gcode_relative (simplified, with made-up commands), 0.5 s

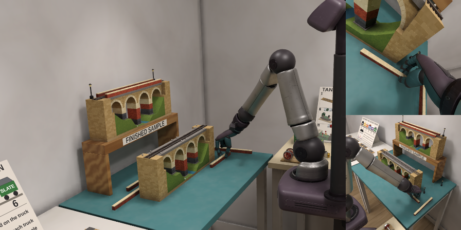R 476 -188 18, 0 0 -100, 100 -8 0, 7, tips 15 37 125, 23 59 125, 6 58 126, -10 40 61, -21 40 56. Camera -161 1477 643, 46 -86 -23, -88 -46 -6

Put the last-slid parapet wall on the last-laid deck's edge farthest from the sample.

G91 G1 X-0.6 Y-2.2 Z64.3 A0.1 B-0.2 C0.3 S0.0
M100 (ring) 0.2 0.8 -3.6
M100 (little) -0.7 0.5 -2.3
